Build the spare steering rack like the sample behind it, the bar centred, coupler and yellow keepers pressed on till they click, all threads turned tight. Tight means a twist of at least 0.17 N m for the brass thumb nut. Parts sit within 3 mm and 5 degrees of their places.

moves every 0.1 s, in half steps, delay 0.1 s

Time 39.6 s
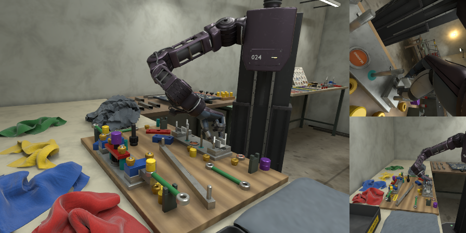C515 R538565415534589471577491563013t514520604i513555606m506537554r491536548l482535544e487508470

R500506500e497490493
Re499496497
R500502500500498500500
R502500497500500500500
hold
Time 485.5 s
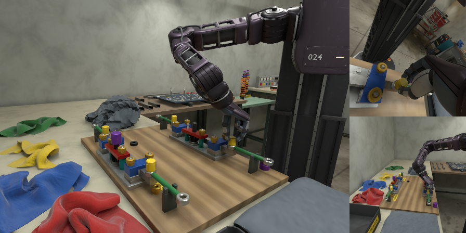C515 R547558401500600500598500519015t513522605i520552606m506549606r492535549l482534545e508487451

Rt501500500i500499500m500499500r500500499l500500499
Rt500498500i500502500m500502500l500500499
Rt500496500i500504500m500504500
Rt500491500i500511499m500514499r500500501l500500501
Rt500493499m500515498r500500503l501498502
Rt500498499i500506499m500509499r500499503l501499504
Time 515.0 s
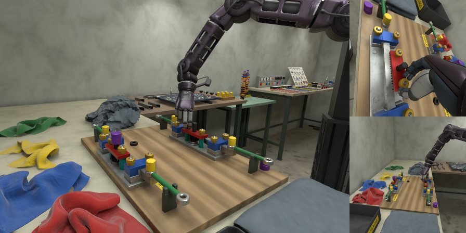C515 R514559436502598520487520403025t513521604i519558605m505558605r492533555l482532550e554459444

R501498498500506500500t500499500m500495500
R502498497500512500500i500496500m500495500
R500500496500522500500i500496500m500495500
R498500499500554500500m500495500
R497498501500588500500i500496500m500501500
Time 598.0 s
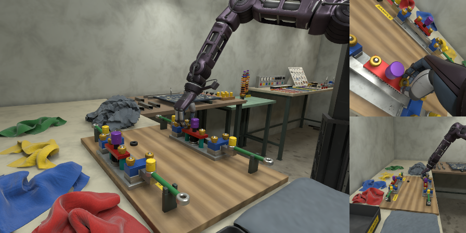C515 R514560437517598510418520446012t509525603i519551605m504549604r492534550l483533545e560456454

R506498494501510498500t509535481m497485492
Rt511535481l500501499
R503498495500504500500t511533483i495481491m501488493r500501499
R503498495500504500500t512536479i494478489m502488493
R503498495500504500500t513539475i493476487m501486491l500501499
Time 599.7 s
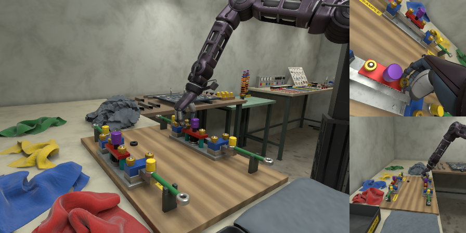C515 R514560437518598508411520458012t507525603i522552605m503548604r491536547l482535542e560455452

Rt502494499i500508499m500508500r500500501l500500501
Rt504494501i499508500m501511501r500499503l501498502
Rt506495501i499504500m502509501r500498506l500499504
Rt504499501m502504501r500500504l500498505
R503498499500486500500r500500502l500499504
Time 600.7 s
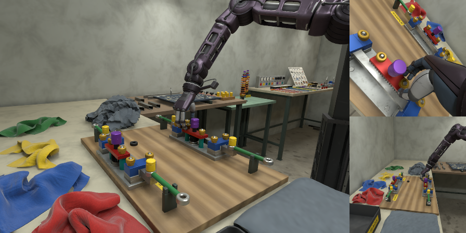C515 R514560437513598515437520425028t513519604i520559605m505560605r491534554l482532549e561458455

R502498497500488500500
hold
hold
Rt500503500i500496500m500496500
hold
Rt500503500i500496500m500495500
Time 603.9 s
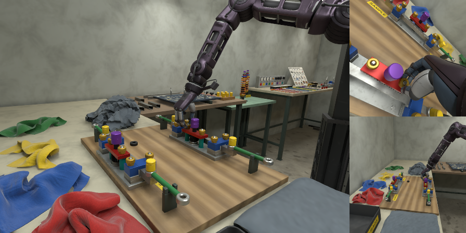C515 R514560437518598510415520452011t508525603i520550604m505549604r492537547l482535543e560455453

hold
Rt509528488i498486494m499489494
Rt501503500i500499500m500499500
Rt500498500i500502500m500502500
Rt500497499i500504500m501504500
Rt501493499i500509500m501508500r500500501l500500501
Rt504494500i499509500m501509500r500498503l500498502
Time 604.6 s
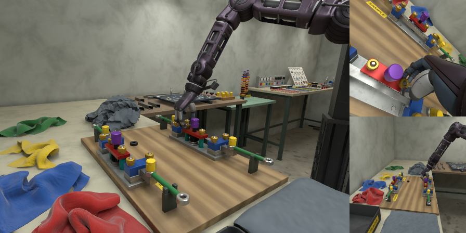C515 R514559437518598510414520452017t508522604i520552605m504551604r492537547l482535543e560455453

R503500499t504496501i499505501m501507501r500498506l501498505
Rt503500501m500503501r500499503l500499503
R501490498t502502501m500500501r500498503
R500470500r500499503l500500501
R490462513500490500500
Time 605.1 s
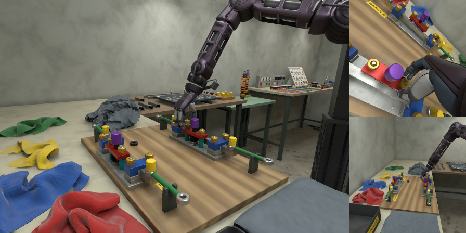C515 R514559437518598510415520452030t512517604i520560606m505560605r492534552l481534547e560455453

R469474535500472500500r500500502l501499503e505512515
R455494554500460500500e499546521
R454510556500460500500r500500501e493562515
R465516542502470501500e489556503
R484518518502484501500e492538498
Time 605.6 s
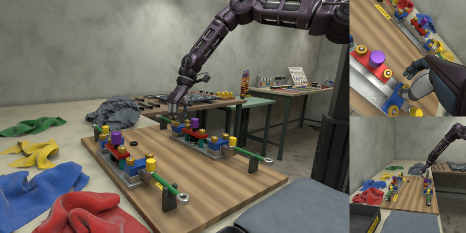C515 R507555446515598513427520435028t513519605i520560606m505559605r492533555l482533550e561459455

R496522502
R502524497
R502520497
R501510498
hold
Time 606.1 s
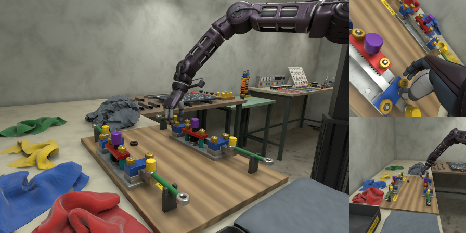C515 R504561448514598515432520430028t513519605i520560606m505559605r492534555l482533550e559466455

hold
hold
Rt500506500i500494500m500495500
hold
Ri500494500m500495500
Rt500500499i500494500m500494500
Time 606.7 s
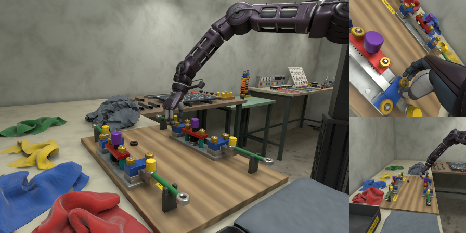C515 R504561449514598515432520430020t513522605i520555606m505555605r492534555l482533550e559466455

Ri500493500m500495500
Rt500501499i500498499m500499499
Rt502519494i499491496m499493496r500500499l500500499
Rt505537483i497483492m499485491r500500498l500500498
Rt507547470i496476487m499478487r500500497
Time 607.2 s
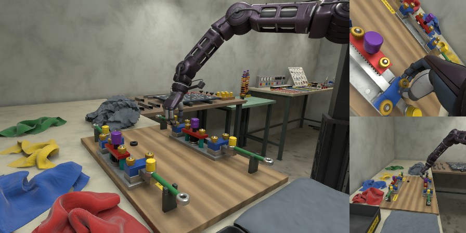C515 R504561448514598515432520430016t513523604i520552605m505552605r492534555l482533550e559466455

R502498497t507545471l501500498
R502498497500508500500t508544471i495475488r500500498l501501498
R501498498500526500500i496476488r500500498
R501496498501542498500t509544470r500500498l500500498
R502498497503546499500
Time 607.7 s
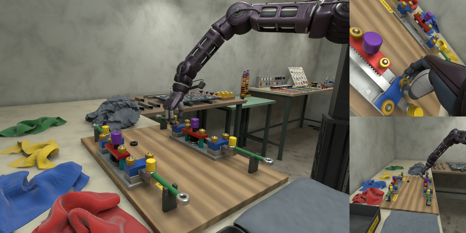C515 R504561449515598513427520434011t511526604i521551605m504549604r492534552l483534546e559465455

R501498498503542499500t509540475i495477489m500482491r500500498l500500498
R501498498500538500500t512543471i495476487m500480489r500500498
R501498498500532500500m500479488l500501498
R501498498500522500500t515543470m498478487r500501498
R501498498501514498500i495476487
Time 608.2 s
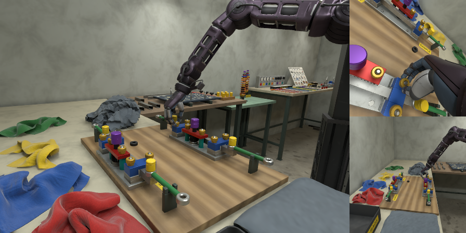C515 R504561448519598507409520463011t506526603i521550605m505551604r492533549l482534544e558462453

hold
R504498498503504499500
R504498498502504501500t517543470r499501499l500501500
R504498498500506500500
Rt518544470
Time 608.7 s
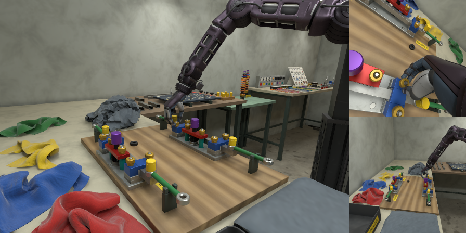C515 R504561449519598506407520470011t506527603i520549605m506550604r492534547l482534543e558461452

R502498497501504498500
R502498497501504498500t519544469r500501500
R504498498501504498500
Rt519544468i495475486
hold
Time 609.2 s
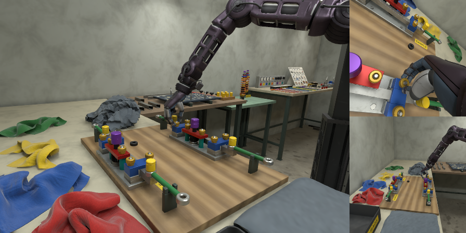C515 R504561449519598505406520473011t507526603i521550605m506550604r491536547l482535543e558460452

hold
Rt513529487i497485493m499488494
Rt501503500i500498500m500499500
Rt500498500i499502500m500502500
Rt500496500i500504500m500503500
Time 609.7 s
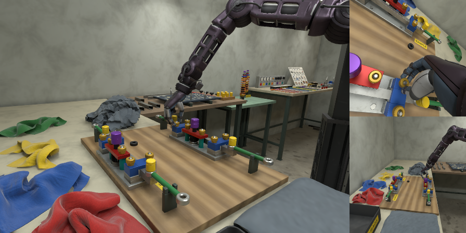C515 R504561448520598505406520473014t506524604i522551605m506552605r491536547l482535543e558460451

Rt502492500i500508500m500507500r500500501l500500501
Rt505493500i499509500m500509500l500498502
Rt505497501i498505500m500508501r500498505l500499502
Rm500501501r500499503l500498504
R501498498502488501500t502502500
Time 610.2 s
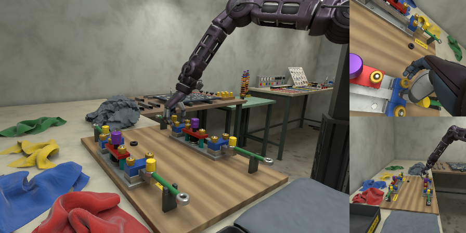C515 R504561448520598505406521473030t511518604i520560605m506562605r492534550l482534545e558460451

R502498497502460501500t501502500r500499503l500500503
R502498497500436500500l501500502
R502498497500424500500r500499503
R502498497500436500500l501500501
R503498495500464500500l500500501
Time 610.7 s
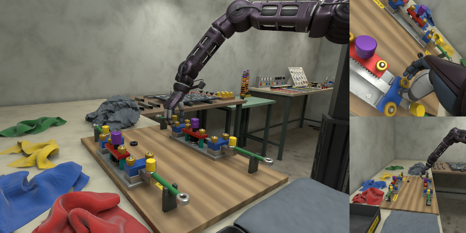C515 R504561449516598513425521437027t512520604i520559605m506559606r492533554l482533549e559464454

R502498497500488500500r500501501
hold
hold
Rt500504500i500496500m500495500
Rm500494500
R502500497t500504500i500496500m500494500
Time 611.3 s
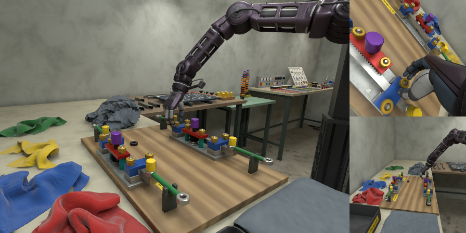C515 R504561448514598515432521430025t512520604i520558605m506558606r492534555l482533550e559466454

Rt500504500i500495500m500494500
Rt500499500m500499500
Ri500495500
Rt501501500i500498500m499498499
Rt502519494i499492497m499489495r500500499l500500499
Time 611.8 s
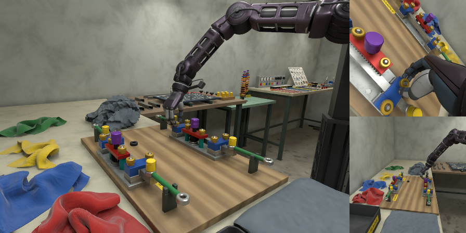C515 R504561448514598515432521430018t512522605i520552606m506553606r492534555l482533550e559466454

Rt504534485i498485493m499482491r500500497l501500498
Rt505536482i497483492m499482490
Rm498482491l501500498
R501498498500514500500t505538479i496483492m497480490r500500498l501500498
R500498500500530500500i497482492r500500498
R500498500500540500500m497481490r500500498l500500498
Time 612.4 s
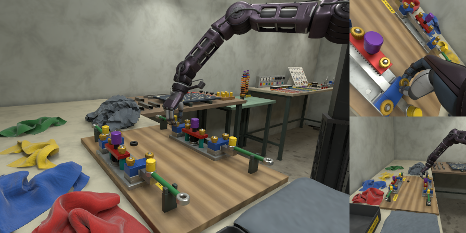C515 R504561448515598514430520432014t512524604i519550605m507551605r492534552l483533547e559466454

R499498502502542501500t508538479r500500498l500500498
R498498503502538501500t511542474i499480490m500478487r500500498
R498498503502532501500t513545470i498479489m498476486r500500498l500501498
R498498503500524500500m498476485r500501498
R498498503501516498500i497481490
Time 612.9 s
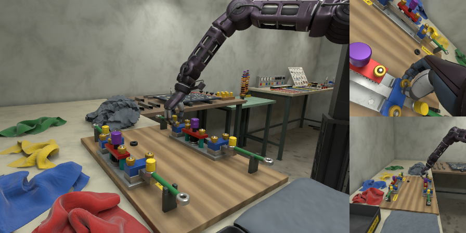C515 R504561448518598509412520456012t507525604i519548604m505552605r492534549l482533544e558462453

R499498502501510498500m498475485l500501499
R500498500503508499500
R501498498502506501500t514543470i494481490r499501499
R501498498500504500500
R501498498500504500500
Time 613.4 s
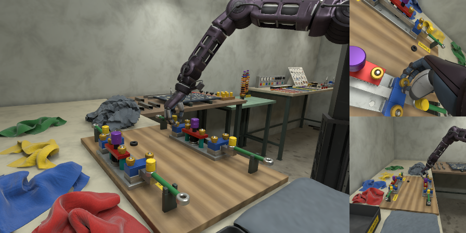C515 R504561449519598508409520464010t507526603i522548604m505551604r492535548l482535543e558461452

R500498500500506500500
Rt516544470i495479489r500501500
R500498500501504498500
hold
hold
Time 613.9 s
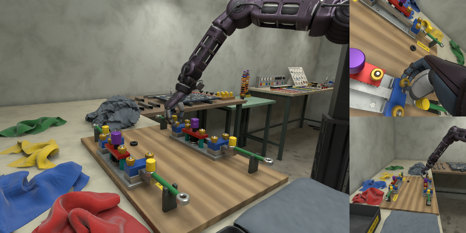C515 R504561448519598506408520467011t508526603i521549604m505551604r491536547l482535543e558461452

hold
Rt510528488i496488495m500486494
Rt501503500i500499500m500498500
Rt500498500i500502500m500501500
Rt500497499i501504499m499503499
Rt501493499i500508499m499508499r500500501l500500501
Rt504494500i499510500m500510500r500498503l500499503
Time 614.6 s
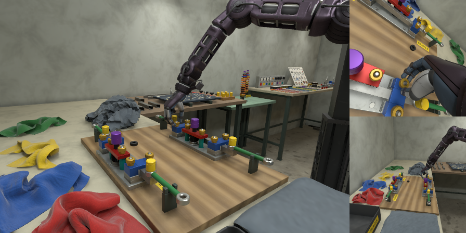C515 R504561449519598507408521467017t507523604i522552605m505553605r491536547l482535543e558461452

R502498497t504496501i498506501m500505501r500497504
Rt504500501r500500504l501499504
R501488498500502500500r500500503l500500503
R503468499500506500500r500500502
R510456504500520500500r500500502
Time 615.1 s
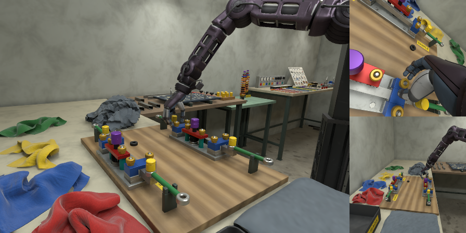C515 R504560448520598507408521468029t512518604i520560605m505560605r491535552l482534547e558461452

R516462508500546500500t500501500l500500501
R522476514500568500500r500500502
R525488517500580500500
R526494518500584500500
R526496518500586500500
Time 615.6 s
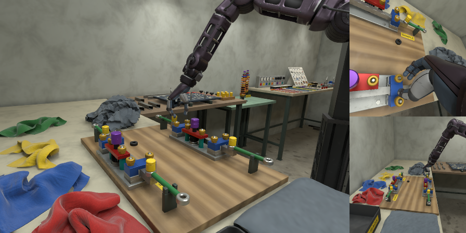C515 R508553451520598498402521507028t512519604i520560605m505560605r492534555l481534549e558450446

R526496518500584500500
R526498518500580500500
R525502517500572500500
R520516513501556498500
R515526507501538498500
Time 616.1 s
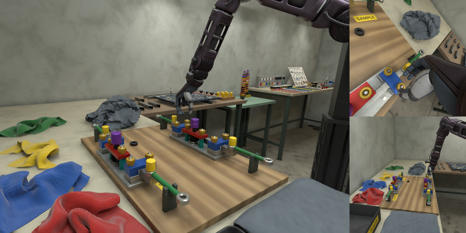C515 R513553455514598485430521568028t512519604i520560605m505560605r492534555l481534549e553447429

R510530504
R506526501
R503524502
R502520501
hold
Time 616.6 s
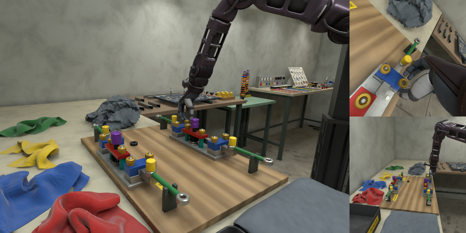C515 R515560456512598483443521579028t512519604i520560605m505560605r492534555l481534549e549454423

hold
hold
hold
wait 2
R504500500
hold
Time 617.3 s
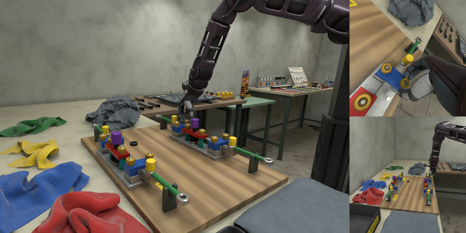C515 R515561456512598483443521579028t512519604i520560605m505560605r492534555l481534549e549455424

hold
hold
Rt500504500i500496500m500495500l501499501
hold
Rt500504500i500496500m500495500
Rt500504500i500496500m500495500
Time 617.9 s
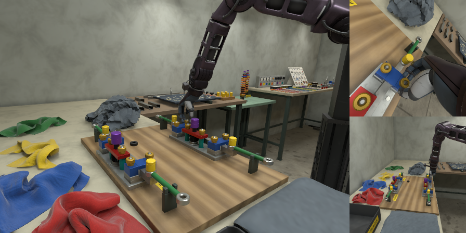C515 R515561457512598483443521579022t512522604i520557605m505557605r492534555l482533550e549455424

Rt500504500i500496500m500495500
Rt500499500i500496500m500495500
Rt500505499i500499500m500497499
Rt503525490i498490496m500489494r500500499l500500499
Rt506541478i497482492m499481489r500500497l500500498
Rt507545470i496477489m499477486l501500498
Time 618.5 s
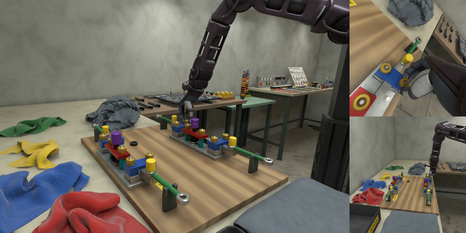C515 R515561457512598483443521579015t513524604i520553605m505552605r492534555l482533550e549455424

Rl501500498
Rt507544469r500500498l501500498
Rt507544470r500500498
Rr500500498l500500498
Re503500511
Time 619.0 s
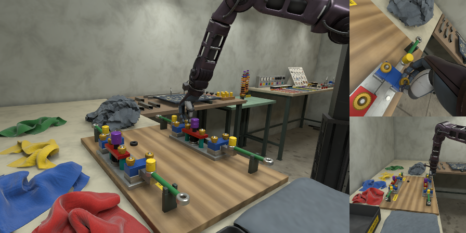C515 R515561457512598483443521579012t513526604i522551604m504551605r492534551l483533546e549455424

Rr500500498l500500498
Re506496525
R503498499500506500500e507496528
R502496501501522503500r500501498l500501499
R503496502501538503500
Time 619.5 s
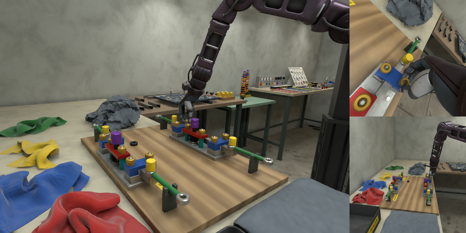C515 R515561457512598483445521581012t512526604i522550604m504550605r492534549l482533544e550454429

R504498500500546500500
R504498500500546500500
R504498500498540499500
R504496500500532500500
R504496500500524500500t510545469r500501499l500501499
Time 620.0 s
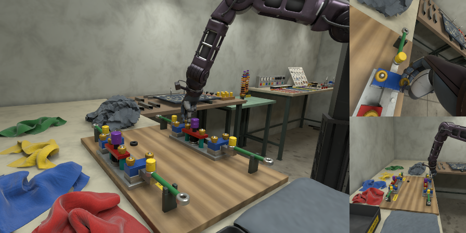C515 R515561457504598480476520595012t511526604i522550604m504551605r492535548l482534543e551455433

R502498501500516500500
R502498501500510500500i494478489m500480488
R502496501500506500500
R502498501500506500500
hold
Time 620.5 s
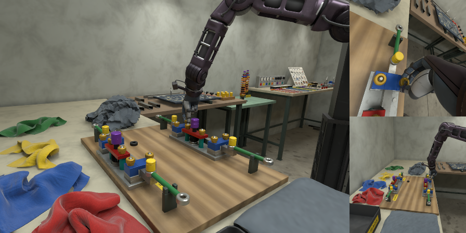C515 R515561457502598480486520597011t511526604i520551605m503549604r492536547l482535542e551455434

R502498501500504500500
R502498501500506500500
hold
R502498501498504499500
Rt511544469i496476488m500480489r499501500
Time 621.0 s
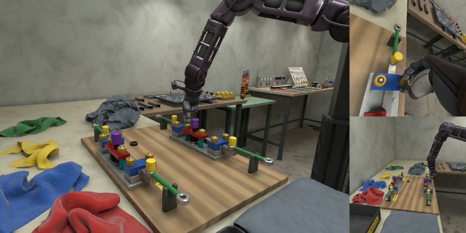C515 R515561457502598480489520597011t511526604i520551605m503549604r492536547l482535542e551456434

hold
R502498501499502502500
hold
hold
R500498500500500500500t509544472i496478489m499482490
Rt504522492i498490496m500492496
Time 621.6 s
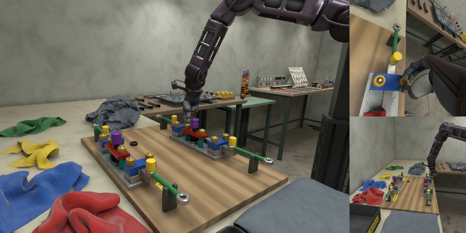C515 R515561457501598480490520597012t512526604i521551605m505549604r491536547l482535542e551456434

Rt500499500i500501500m500501500
Rt500498500i500503500m500502500
R500498500t500496499i500505500m500504500
Rt501494499i500508500m500508500r500500501l500500501
Ri500506500m501509500r500498505l500498504
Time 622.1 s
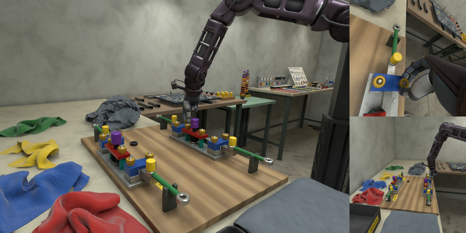C515 R515561457501598480490520597020t512521604i521555605m505553605r491536547l482535542e551455434

Rt501498500i499502500m500505500r500499503l500499503
Rt500501501m500502501r500498505l501499505
R501498498500480500500r500499504
R501498498500450500500l501499503
R501498498500438500500
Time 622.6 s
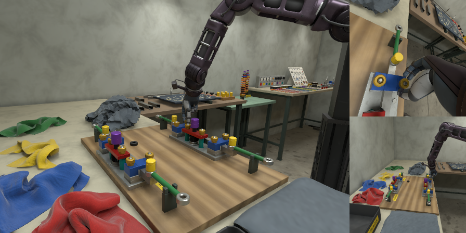C515 R515561457503598480482520596028t512519605i520559605m505560605r491534553l482533548e551455434

R501498498502444501500r500500502l500500501
R499500497502452501500l500500501
R500500496500460500500
hold
R506500499500492500500
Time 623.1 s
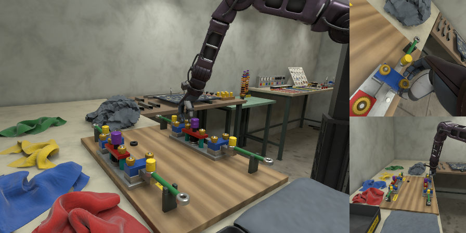C515 R514561457511598483444520580027t512519605i520559605m505560606r491534556l482533550e550454429

hold
hold
Rt500504500i500498501m500496500
Rt500506500i500496501m500494500
Ri500496500
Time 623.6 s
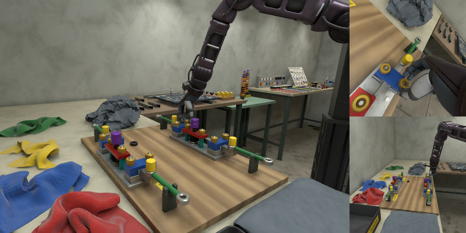C515 R515561457512598484443520579024t512521605i520558606m505558606r491534556l482533550e551454430

Rt500500499i500493500m500494500
Ri500494500m500494500
Ri500494500m500494500
Rt501507499i499497499m500497499
Rt503528491i498489495m500490494r500500498l500500498
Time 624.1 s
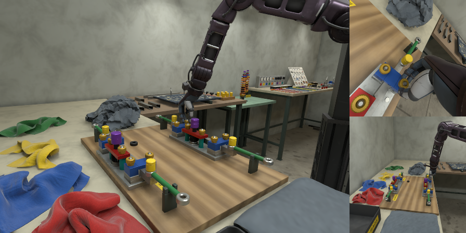C515 R514561457512598484443520580018t512520604i520551606m505550606r491534556l482533550e551454430

Rt506543478i496481490m499482488l501500498
R504498498t508546470i496476487m499478485r500500497
Ri494479489l501501498
R501498498500512500500t509545469i490479489m499478487r500500498
R503498499500528500500t510545470i493476488r500500498l500500498
